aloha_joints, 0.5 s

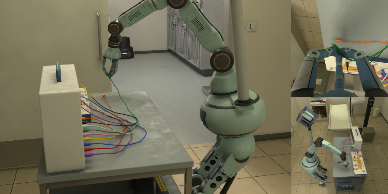R joints 9 23 90 0 48 -85, 554 -89 135, 18 -5 -98, 23 97 -1, 10, tips 0 -19 147, 9 4 146, -9 4 146. Torso joints 272. Base. Camera 329 1868 621, 2 -95 -30, -100 -1 -1
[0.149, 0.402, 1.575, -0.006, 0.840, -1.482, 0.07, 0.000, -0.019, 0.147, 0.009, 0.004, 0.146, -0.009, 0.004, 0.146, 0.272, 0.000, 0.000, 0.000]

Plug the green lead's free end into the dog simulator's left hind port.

[0.254, 0.552, 1.347, 0.435, 0.931, -1.629, 0.00, 0.000, -0.019, 0.147, 0.001, 0.003, 0.143, -0.001, 0.003, 0.143, 0.272, 0.000, 0.000, 0.000]
